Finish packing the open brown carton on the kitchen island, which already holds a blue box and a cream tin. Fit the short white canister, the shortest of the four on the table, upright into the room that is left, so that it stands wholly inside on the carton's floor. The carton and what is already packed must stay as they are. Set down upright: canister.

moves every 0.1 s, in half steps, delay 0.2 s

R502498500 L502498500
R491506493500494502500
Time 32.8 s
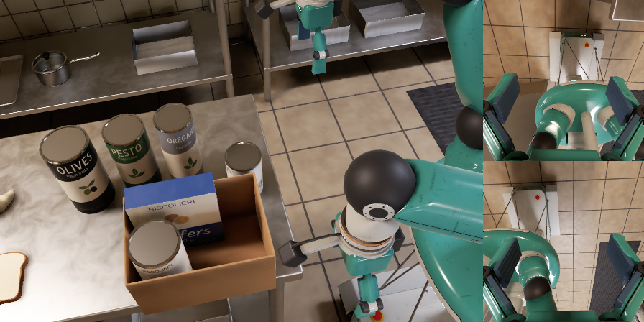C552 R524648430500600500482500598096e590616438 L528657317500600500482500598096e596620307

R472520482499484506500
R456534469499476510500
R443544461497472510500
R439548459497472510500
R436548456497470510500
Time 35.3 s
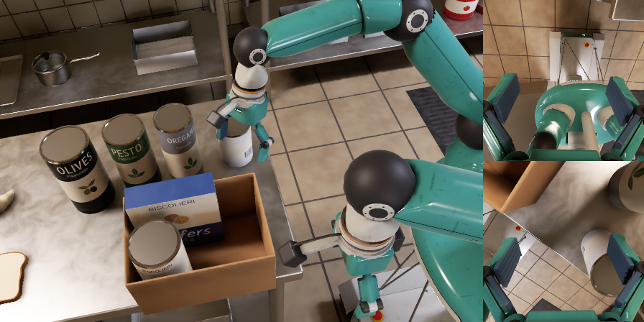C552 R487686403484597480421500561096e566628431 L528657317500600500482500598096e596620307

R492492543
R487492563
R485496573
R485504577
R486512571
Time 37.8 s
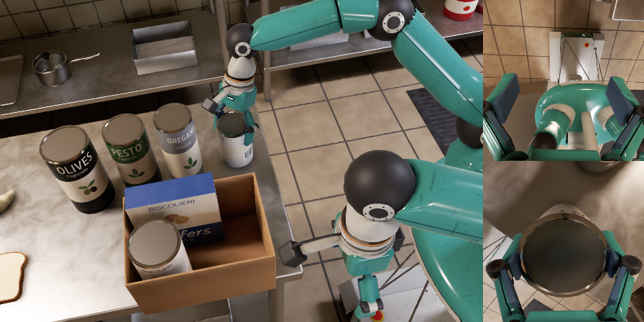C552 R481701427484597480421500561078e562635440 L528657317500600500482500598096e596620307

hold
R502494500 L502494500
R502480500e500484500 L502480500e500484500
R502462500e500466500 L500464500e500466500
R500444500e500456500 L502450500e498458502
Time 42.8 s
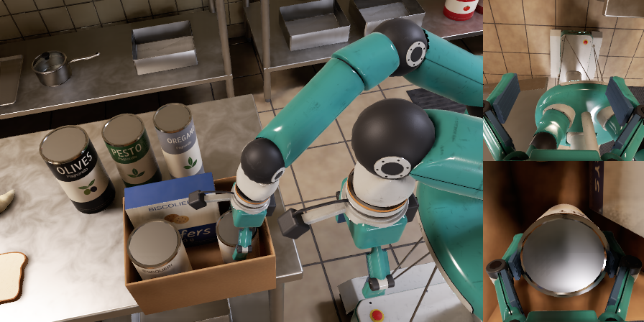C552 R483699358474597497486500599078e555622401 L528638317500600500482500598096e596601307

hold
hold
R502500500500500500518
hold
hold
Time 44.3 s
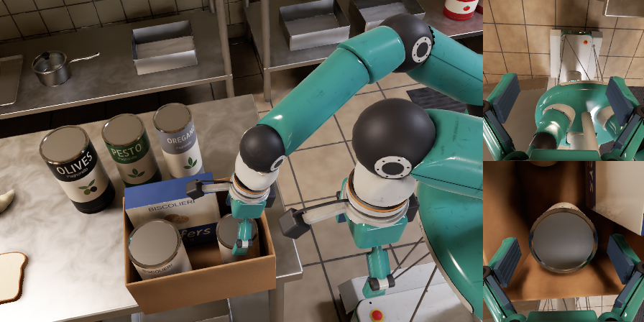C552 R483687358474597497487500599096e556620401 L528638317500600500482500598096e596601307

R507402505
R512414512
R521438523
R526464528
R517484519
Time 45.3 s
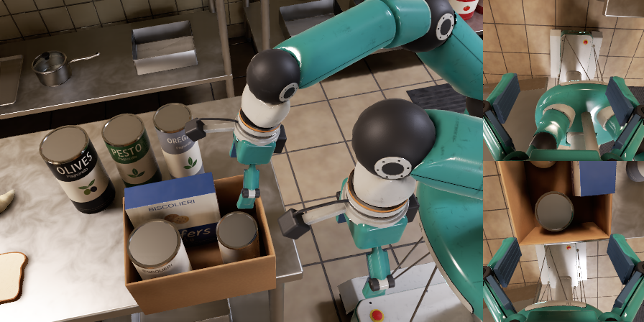C552 R488659363474597497487500599096e563612403 L528638317500600500482500598096e596601307

hold
hold
hold
hold
hold
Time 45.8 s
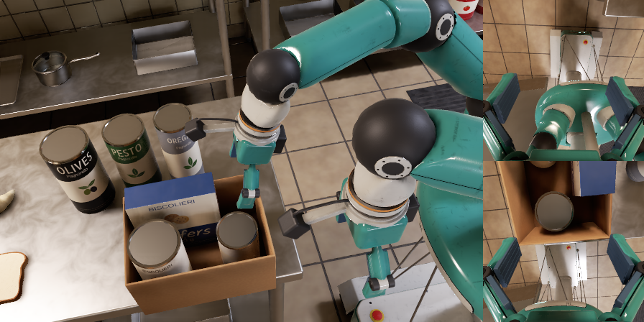C552 R488659363474597497487500599096e563612403 L528638317500600500482500598096e596601307

hold
hold
hold
hold
hold
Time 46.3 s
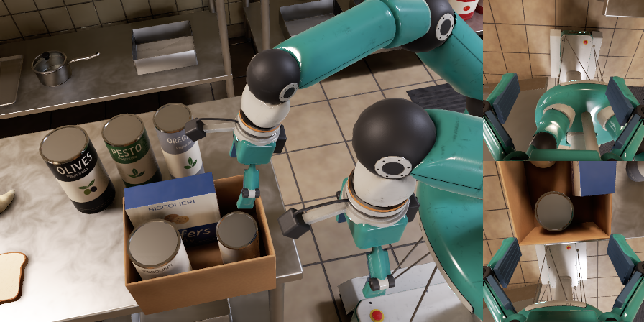C552 R488659363474597497487500599096e563612403 L528638317500600500482500598096e596601307

hold
hold
hold
hold
hold
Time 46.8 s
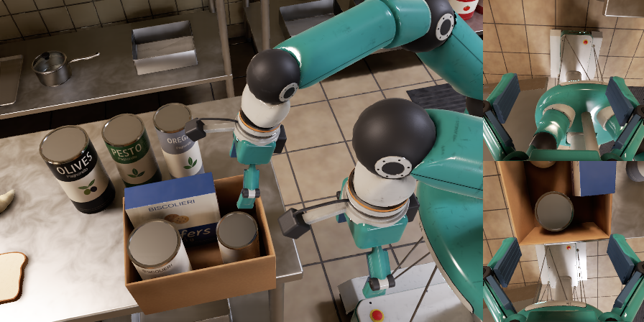C552 R488659363474597497487500599096e563612403 L528638317500600500482500598096e596601307

done
